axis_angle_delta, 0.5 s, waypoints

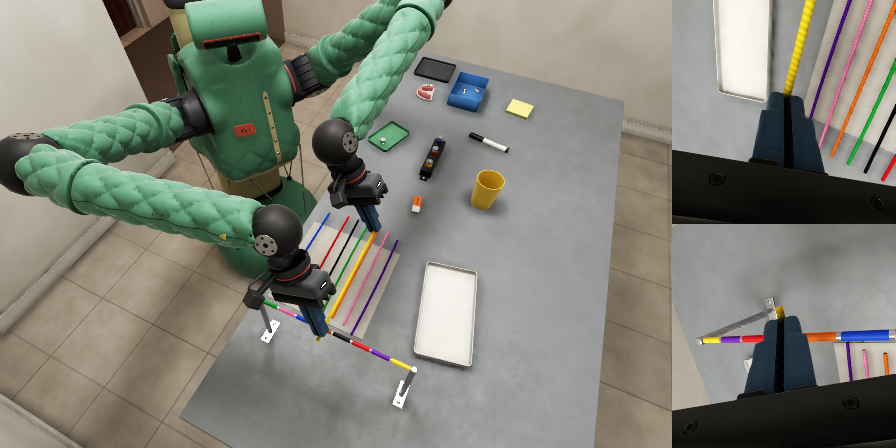R 937 -188 1024, 54 6 -84, -72 -49 -50, 3. L 793 25 1023, 46 19 -86, -72 -49 -50, 3. Camera 1195 -303 1728, -51 30 -81, 50 87 0

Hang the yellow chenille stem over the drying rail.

right position: 8.2 -6.8 -1.7; rotation: -0.51 -0.83 -0.20 0.4; gripper: 0.0
left position: 8.3 -6.7 -1.6; rotation: -0.22 -0.93 -0.30 0.5; gripper: 0.0
